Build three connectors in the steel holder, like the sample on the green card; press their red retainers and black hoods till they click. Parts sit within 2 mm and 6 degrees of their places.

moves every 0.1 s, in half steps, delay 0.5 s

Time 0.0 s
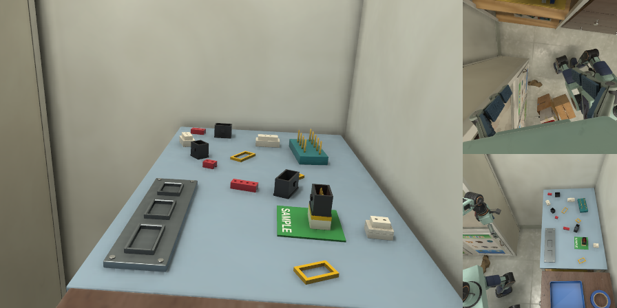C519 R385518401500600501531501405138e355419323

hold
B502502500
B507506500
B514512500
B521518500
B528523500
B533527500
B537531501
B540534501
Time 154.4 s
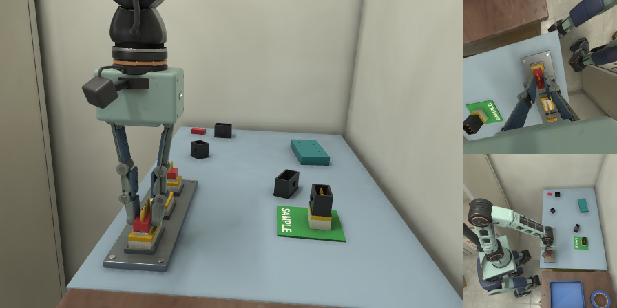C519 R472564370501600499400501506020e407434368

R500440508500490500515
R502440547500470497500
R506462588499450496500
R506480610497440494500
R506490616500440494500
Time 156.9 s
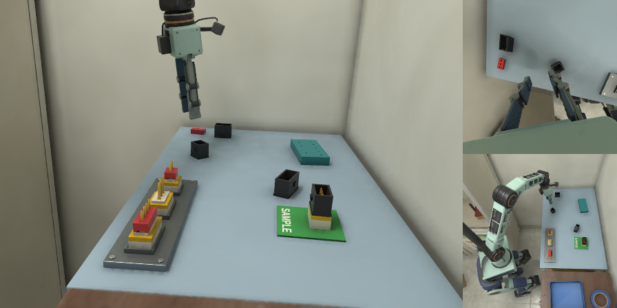C519 R476552482512598514544508411045e425450402

R503548531503448494500
R503538514501460496500
R503520503501478496500
hold
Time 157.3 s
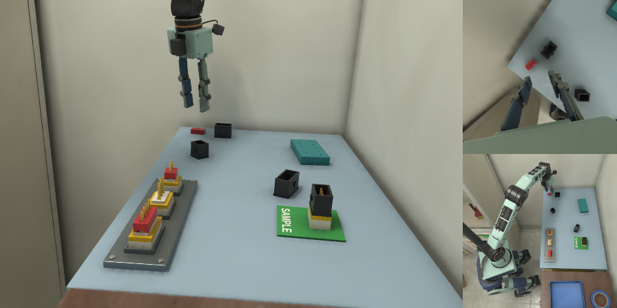C519 R477555507508598518580504441045e433467417

hold
hold
R500512500
R500522500
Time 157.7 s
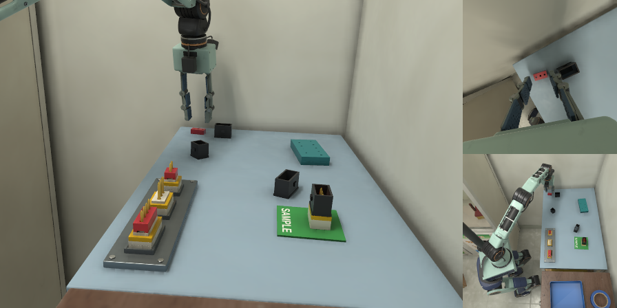C519 R478565515505598521597501475045e438478423

R500528500
R500524500
R500516500
R500510500
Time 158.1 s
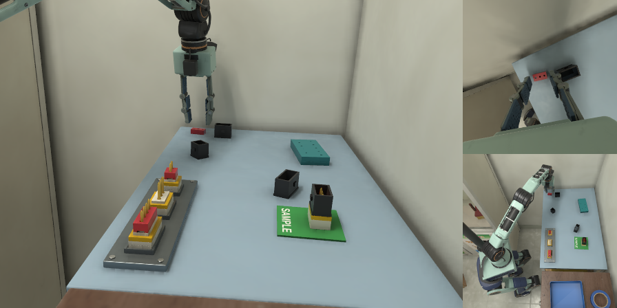C519 R478566515505598521598499478045e438478422

R500506500
hold
hold
R500498500501500501460
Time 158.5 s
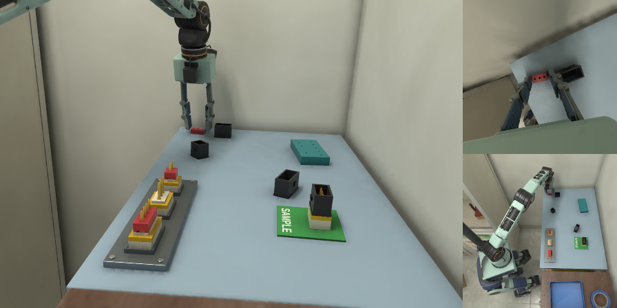C519 R478571515505598521598500478045e439480423

R500498500501500501460
R500500500500500500460
R499500501500500500490
R500500500500500500490
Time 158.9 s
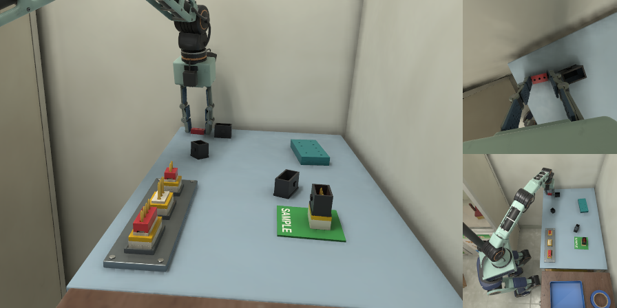C519 R478572515505598521598499478045e439480423

R500500500500500500490
R500500500
hold
hold
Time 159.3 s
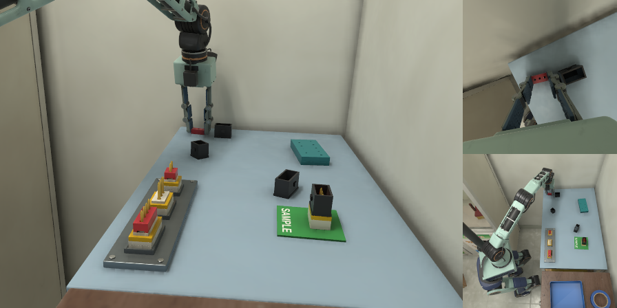C519 R478572515505597522598500478037e439480423

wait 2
R500478497500508500500
R500456494500518500500
R499432482500526500500e486458480
R497424463499530501500
R497426429499534501500
R495442400499534499500
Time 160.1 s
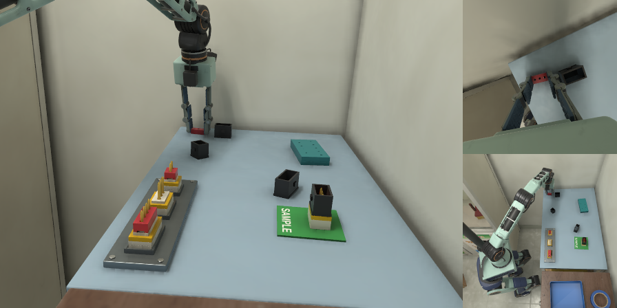C519 R478572515505598522597500477036e439480423

R495466383500534500500
R494486378499534501500
R494498376497532503500
R493500374497532503500
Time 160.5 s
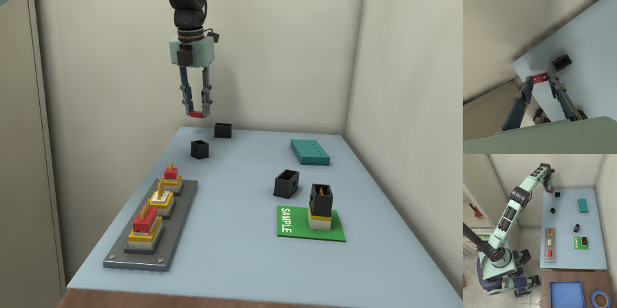C519 R477557510509597521591500459036e436471419

R494500373499534501500
R493502374497534500500
R493500377497532500500
R494500376499534501500
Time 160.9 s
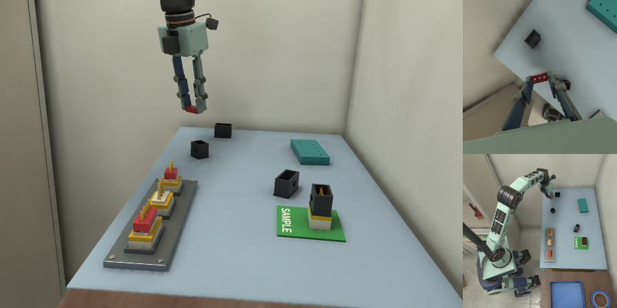C519 R476551485515597518578500437036e428452402

R493500374499534501500
R493500374499534501500
R494500376499532501500
R494500376499534501500
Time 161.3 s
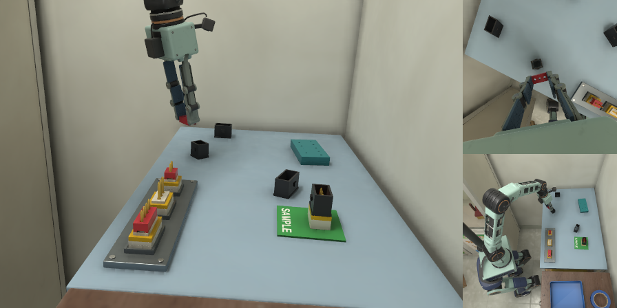C519 R475551457518597514560500420036e418441388

R493500380497534500500
R493502385496532501500
R494506398499532501500
R497508418499532501500
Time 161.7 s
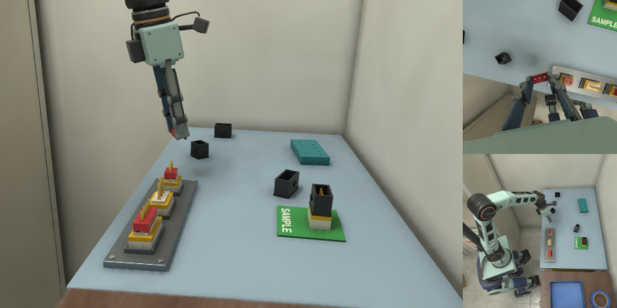C519 R474551430521597510538501407036e406435376

R498512442497528500500
R500514463497522500500
R500510483497512500500
R500504494500504500500
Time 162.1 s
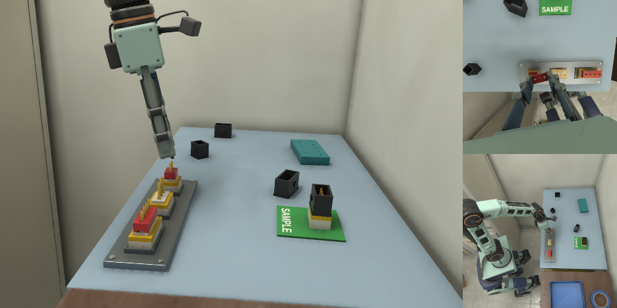C519 R472551404522597504514501401036e395432367

R500500500
hold
hold
R499506501
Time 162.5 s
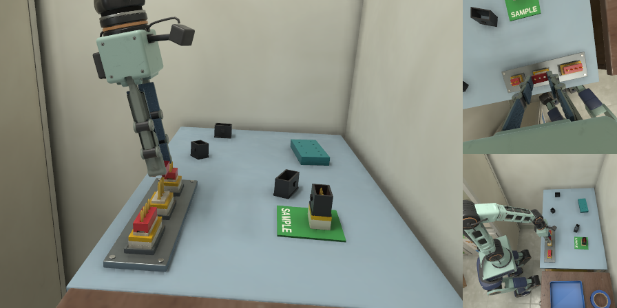C519 R472554393522597499495500400036e393432365

R499510501
R500512500
R500512500
R500516500
R500520500
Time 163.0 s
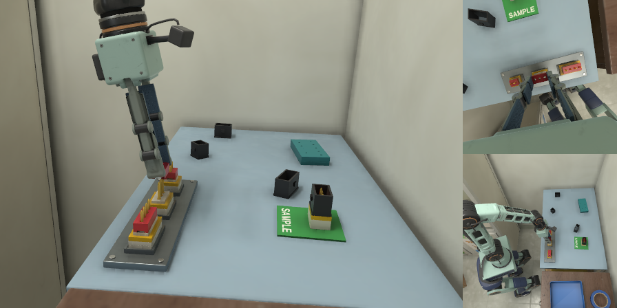C519 R472554393522597499495501400036e393432365

R500524500
R500522500
R500518500
R500514500
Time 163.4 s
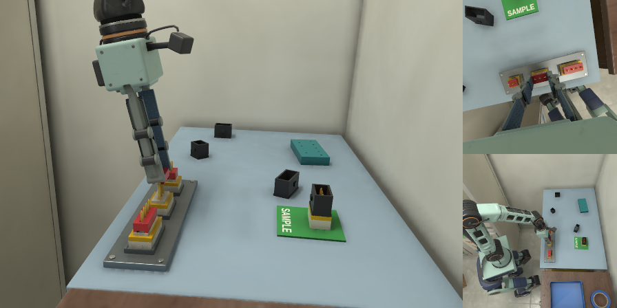C519 R472557393522597499495500400036e395432366

R500510500
hold
hold
hold
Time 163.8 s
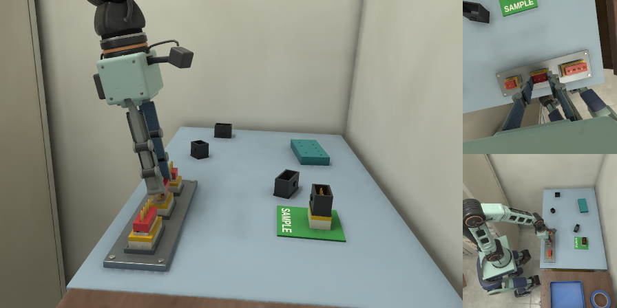C519 R472561393522597499495501400036e398432367

R500508500
R500512500
R500516500
R500520500
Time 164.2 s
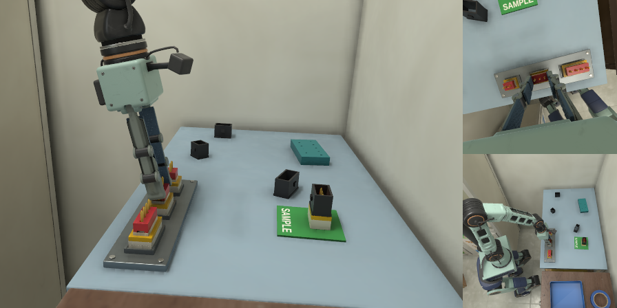C519 R472563393523597499495501400036e400433368

hold
hold
R500514500
R500508500
R500504500
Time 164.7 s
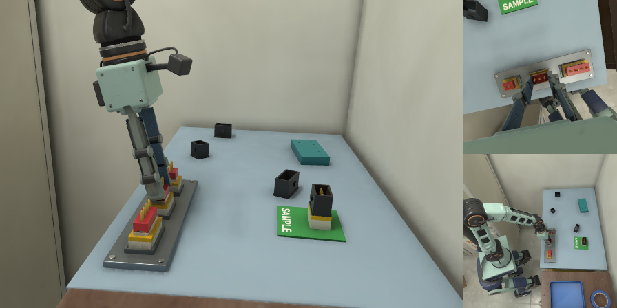C519 R472563393523597499495501400036e400433368

R500502500
hold
hold
R500502500500500500512
hold
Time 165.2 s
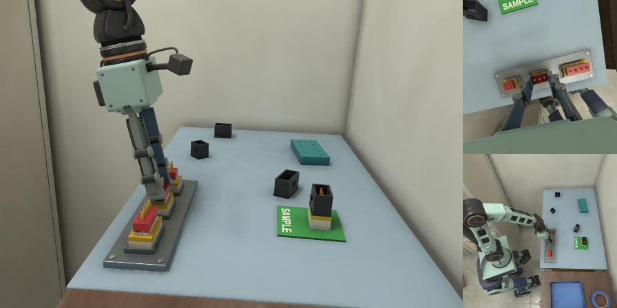C519 R472563393523597499495501400036e400433368

hold
hold
hold
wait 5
R500468500500502500500
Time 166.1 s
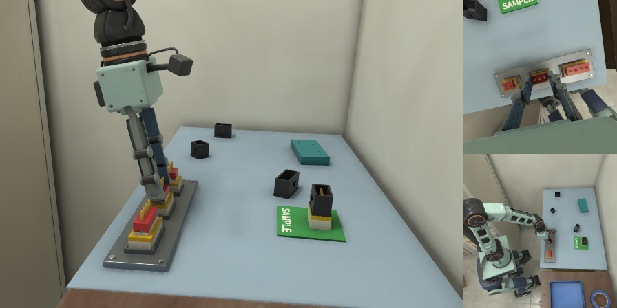C519 R472564393522597499495501400044e400433368

R508440503501504501524
R535440518501508504500
R568462534500512508500
R585482545501516510500
R589492546503516508500
R592498546503516508500
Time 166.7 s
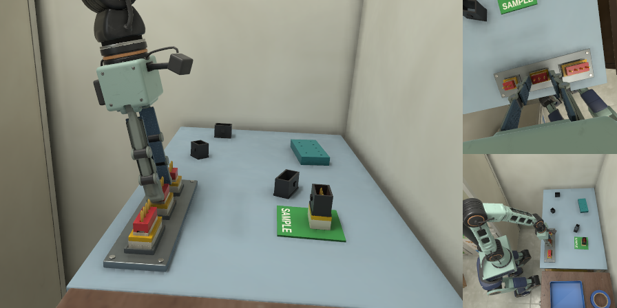C519 R472561393522597499494500400048e398432367

R591500548501516507500
R591500548503516506500
R591502548503516506500
R591510545503516506500
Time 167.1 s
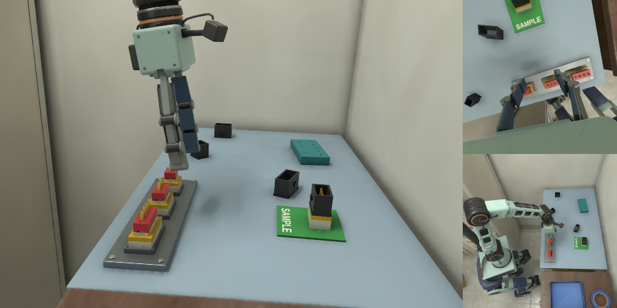C519 R484551399517598499486501401072e405434370

R586520544503516506500
R574532537503518506500
R557542528503516506500
R534542517504514504500
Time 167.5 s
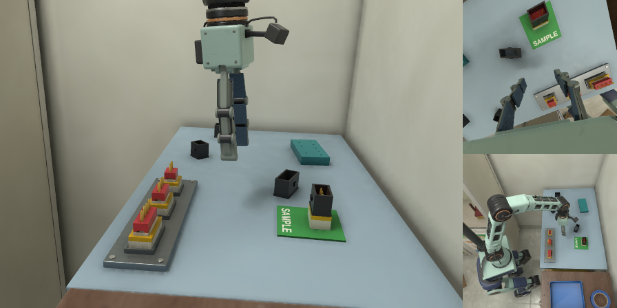C519 R504551410510599498474501404072e425442378

R514534508503510503500
R506518503503506500500
R501508501
hold
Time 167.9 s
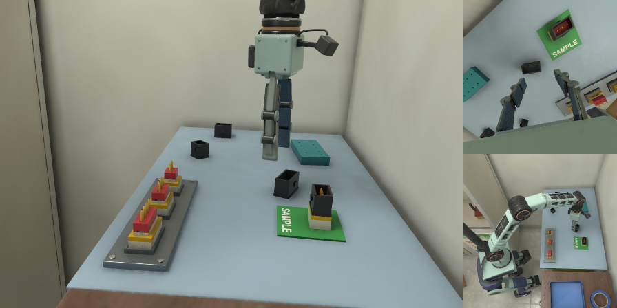C519 R522555419504600499461500408072e443455386

hold
R500514500
R499526499
R500530500
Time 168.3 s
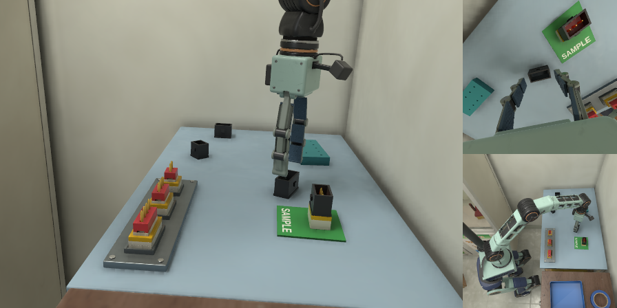C519 R526562422500600500454500411072e450463388

R500526500
R500522500
R500514500
R500506500
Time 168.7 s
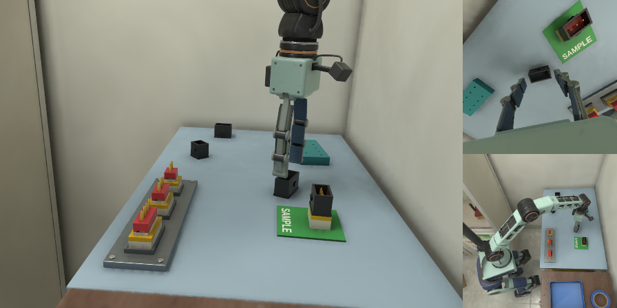C519 R526563421501600501454501411072e450463388

hold
hold
R500500500500498500460
R500500500500498500460
